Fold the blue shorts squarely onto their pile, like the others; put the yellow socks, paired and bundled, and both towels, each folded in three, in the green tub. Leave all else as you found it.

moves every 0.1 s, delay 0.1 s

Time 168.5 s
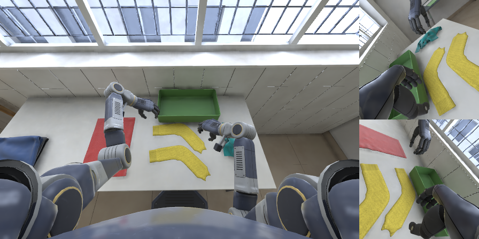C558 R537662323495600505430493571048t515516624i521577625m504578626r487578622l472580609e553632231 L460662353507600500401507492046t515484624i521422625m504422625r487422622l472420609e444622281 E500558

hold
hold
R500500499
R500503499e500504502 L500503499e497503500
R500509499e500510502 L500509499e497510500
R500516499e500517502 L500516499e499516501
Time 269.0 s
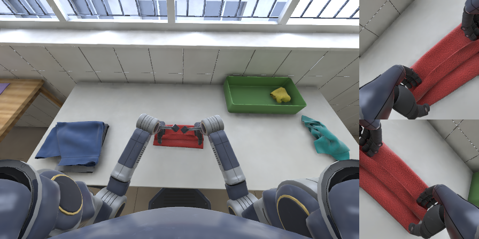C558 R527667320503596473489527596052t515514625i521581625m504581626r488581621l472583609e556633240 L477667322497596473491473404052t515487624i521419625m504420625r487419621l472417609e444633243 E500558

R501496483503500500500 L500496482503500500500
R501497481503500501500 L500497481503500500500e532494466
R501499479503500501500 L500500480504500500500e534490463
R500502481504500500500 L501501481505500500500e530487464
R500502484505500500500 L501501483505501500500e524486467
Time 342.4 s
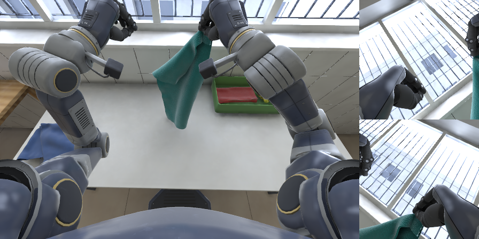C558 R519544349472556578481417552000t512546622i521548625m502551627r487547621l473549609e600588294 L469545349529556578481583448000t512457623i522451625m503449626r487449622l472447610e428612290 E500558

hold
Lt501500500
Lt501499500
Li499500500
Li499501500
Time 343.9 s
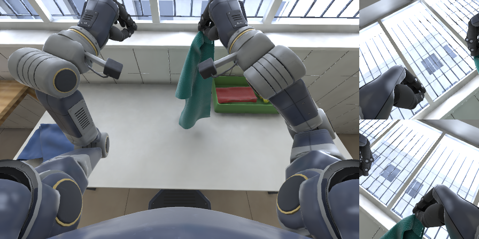C558 R518544348472556578481417552000t512546622i521548625m502551627r487547621l473549609e599588294 L469545349529556578481583448000t513459623i522450625m504450625r487449622l472447610e427612289 E500558

hold
hold
hold
hold
hold
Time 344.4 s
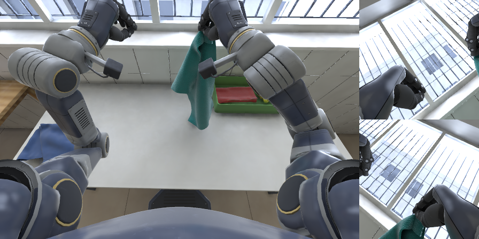C558 R518544348472556578481417552000t512546622i521548625m502551627r487547621l473549609e599588294 L469545349529556578481583448000t513459623i522450625m504450625r487449622l472447610e427612289 E500558

hold
hold
Lt502498500i499502499
hold
hold
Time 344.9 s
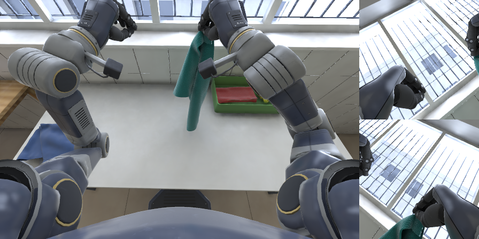C558 R518544348472556578481417552000t512546622i521548625m502551627r487547621l473549609e599588294 L469545349529556578481583448000t513459623i521450625m504450625r487449622l472447610e427612289 E500558

hold
hold
hold
hold
hold
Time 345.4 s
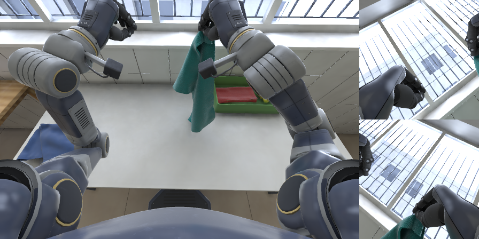C558 R518544348472556578481417552000t512546622i521548625m502551627r487547621l473549609e599588294 L469545349529556578481583448000t513459624i521450625m504450625r487449622l472447610e427612289 E500558

hold
hold
hold
hold
hold
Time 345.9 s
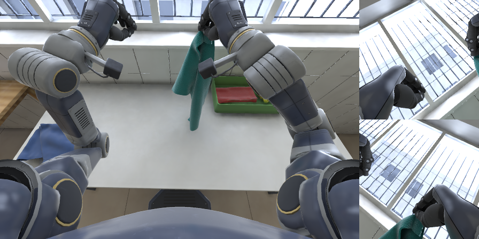C558 R518544348472556578481417552000t512546622i521548625m502551627r487547621l473549609e599588294 L469545349529556578481583448000t513459624i521450625m504450625r487449622l472447610e427612289 E500558

hold
hold
Lt501499499
hold
hold
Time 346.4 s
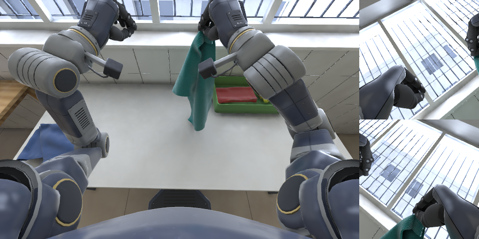C558 R518544348472556578481417552000t512546622i521548625m502551627r487547621l473549609e599588294 L469545349529556578481583448000t513459623i521450625m504450625r487449622l472447610e427612289 E500558

hold
Li500501500
hold
hold
Li500502499
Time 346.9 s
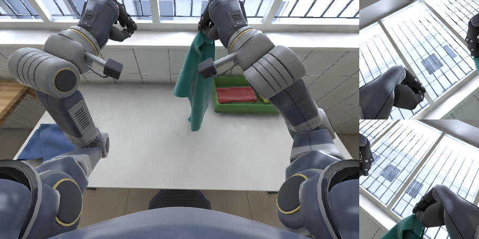C558 R518544348472556578481417552000t512546622i521548625m502551627r487547621l473549609e599588294 L469545349529556578481583448000t513459623i521450626m504450625r487449622l472447610e427612289 E500558

Lt502498500
hold
hold
hold
hold
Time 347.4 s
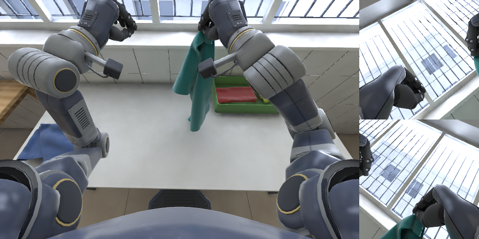C558 R518544348472556578481417552000t512546622i521548625m502551627r487547621l473549609e599588294 L469545349529556578481583448000t513459623i522450625m504450625r487449622l472447610e427612289 E500558

hold
hold
Lm500501500
hold
Li499502499
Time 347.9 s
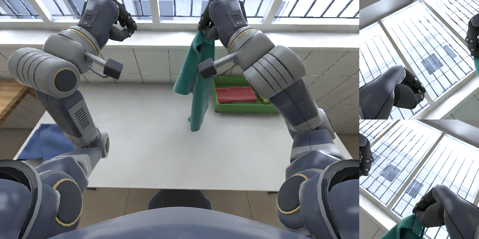C558 R518544348472556578481417552000t512546622i521548625m502551627r487547621l473549609e599588294 L469545349529556578481583448000t513459623i522450625m504450625r487449622l472447610e427612289 E500558

hold
hold
hold
hold
hold
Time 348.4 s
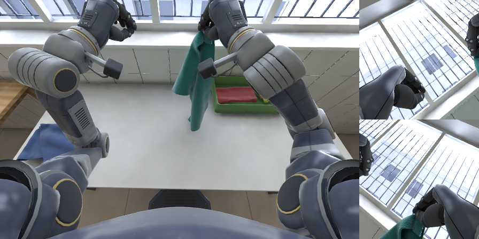C558 R518544348472556578481417552000t512546622i521548625m502551627r487547621l473549609e599588294 L469545349529556578481583448000t513459623i521450625m504450626r487449622l472447610e427612289 E500558

hold
hold
hold
hold
hold
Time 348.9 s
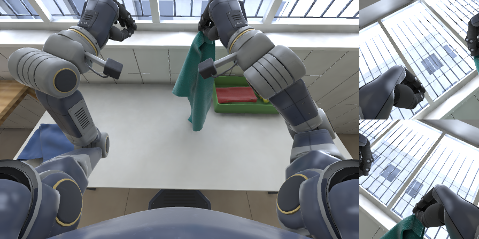C558 R518544348472556578481417552000t512546622i521548625m502551627r487547621l473549609e599588294 L469545349529556578481583448000t513459623i521450625m504450626r487449622l472447610e427612289 E500558

hold
hold
hold
hold
hold
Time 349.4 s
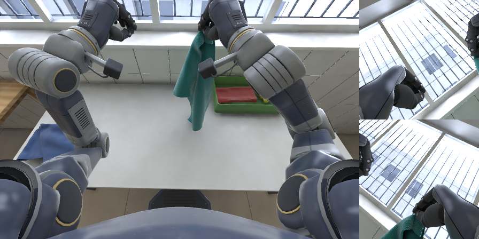C558 R518544348472556578481417552000t512546622i521548625m502551627r487547621l473549609e599588294 L469545349529556578481583448000t513459623i521450625m504450626r487449622l472447610e427612289 E500558

hold
hold
hold
hold
hold
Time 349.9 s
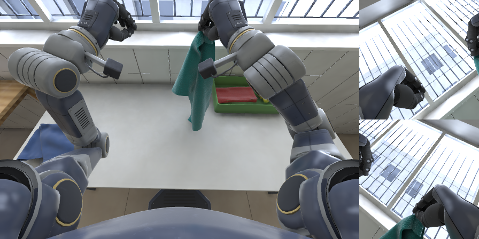C558 R518544348472556578481417552000t512546622i521548625m502551627r487547621l473549609e599588294 L469545349529556578481583448000t513459623i521450625m504450626r487449622l472447610e427612289 E500558

hold
hold
hold
Li500502499
hold
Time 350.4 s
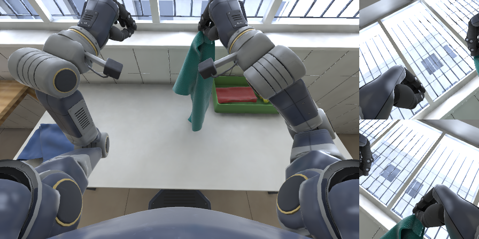C558 R518544348472556578481417552000t512546622i521548625m502551627r487547621l473549609e599588294 L469545349529556578481583448000t513459623i521450625m504450626r487449622l472447610e427612289 E500558

Li500502500
Li500502500
hold
hold
hold
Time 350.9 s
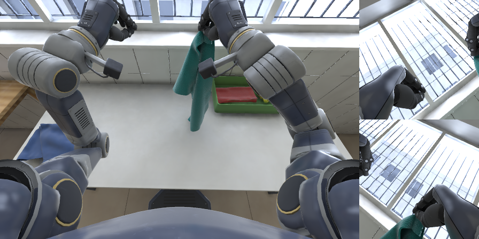C558 R518544348472556578481417552000t512546622i521548625m502551627r487547621l473549609e599588294 L469545349529556578481583448000t514459623i522450626m504450626r487449622l472447610e427612289 E500558

hold
hold
hold
hold
hold
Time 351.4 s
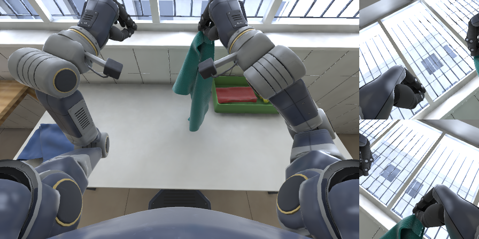C558 R518544348472556578481417552000t512546622i521548625m502551627r487547621l473549609e599588294 L469545349529556578481583448000t514459623i522450626m504450626r487449622l472447610e427612289 E500558

hold
hold
hold
hold
hold
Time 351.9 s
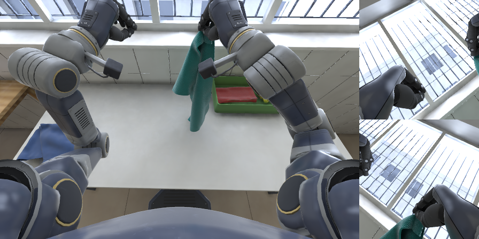C558 R518544348472556578481417552000t512546622i521548625m502551627r487547621l473549609e599588294 L469545349529556578481583448000t514459623i522450626m504450626r487449622l472447610e427612289 E500558

hold
Li499502499
hold
hold
Li500502499
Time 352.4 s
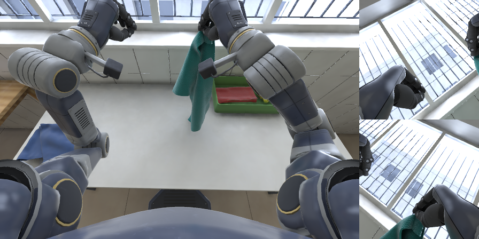C558 R518544348472556578481417552000t512546622i521548625m502551627r487547621l473549609e599588294 L469545349529556578481583448000t514459623i521450625m504450626r487449622l472447610e427612289 E500558

hold
hold
hold
L497507497500501500500t501500500i500499500m500498500r500497501l500498500
L493515496499502500500t501512502i501489502m500490501r500491501l498488502
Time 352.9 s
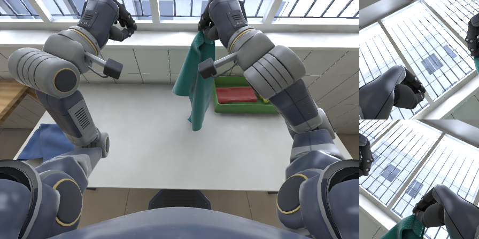C558 R518544348472556578481417552000t512546622i521548625m502551627r487547621l473549609e599588294 L469545349529556578481583448000t514459623i521450625m504450626r487449622l472447610e427612289 E500558

L490524494499503501500t501526502i500476502m499472501r499473501l499475501
L489531493498504501500t501530500i499472500m501471500r500471500l500472500
L489534492498504501500t501522499i499481499m501481499r501480499
L490535492498505501500i500486498m501489499r501490499l502489498
L492535492498505501500t500504500i500493499r500495499l501494499
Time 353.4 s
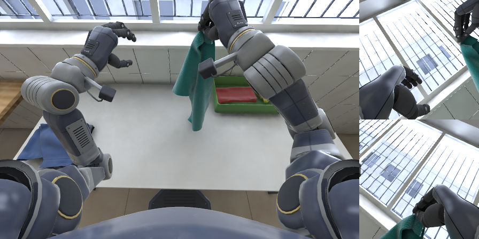C558 R518544348472556578481417552000t512546622i521548625m502551627r487547621l473549609e599588294 L464561346533559574476581447055t515490624i521420626m504419626r488418622l471416610e429623273 E500558

L494535493498504501500
L497535493497505501500
L498535492497505501500l500499500
L499534491497505502500l500498499
L500534491496506503500
